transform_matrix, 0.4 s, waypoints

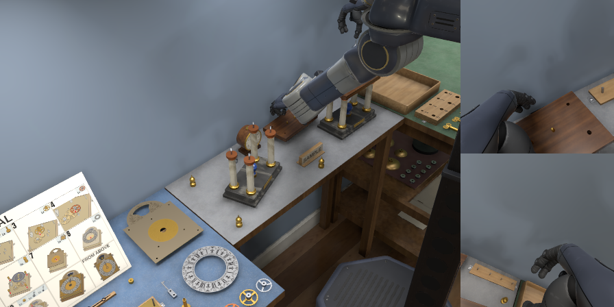R 416 -365 1133, 0 0 -100, 93 -36 0, 42, tips 14 18 124, 24 75 125, 6 75 125, -10 40 66, -22 39 59. L 517 -141 873, -5 -23 -97, -98 17 1, 96, tips 13 16 121, 21 -111 122, 4 -113 125, -13 -113 120, -21 -38 54. Base. Camera -210 1108 1889, 49 -60 -63, -80 -59 -7
right matrix: 0.355 0.935 -0.001 0.416 0.935 -0.355 0.002 -0.365 0.001 -0.002 -1.000 1.133; gripper: 0.042; thumb: 0.014 0.018 0.124; index: 0.024 0.075 0.125; middle: 0.006 0.075 0.125; ring: -0.010 0.040 0.066; little: -0.022 0.039 0.059
left matrix: -0.166 -0.985 -0.047 0.517 -0.957 0.173 -0.232 -0.141 0.237 0.007 -0.972 0.873; gripper: 0.096; thumb: 0.013 0.016 0.121; index: 0.021 -0.111 0.122; middle: 0.004 -0.113 0.125; ring: -0.013 -0.113 0.120; little: -0.021 -0.038 0.054
base: 0.000 0.000 0.000

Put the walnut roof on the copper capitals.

right matrix: 0.355 0.935 -0.001 0.416 0.935 -0.355 0.002 -0.365 0.002 -0.001 -1.000 1.133; thumb: 0.015 0.018 0.124; ring: -0.010 0.041 0.065
left matrix: -0.173 -0.984 -0.045 0.518 -0.955 0.179 -0.237 -0.142 0.241 0.003 -0.971 0.849; middle: 0.004 -0.112 0.124; little: -0.021 -0.037 0.055
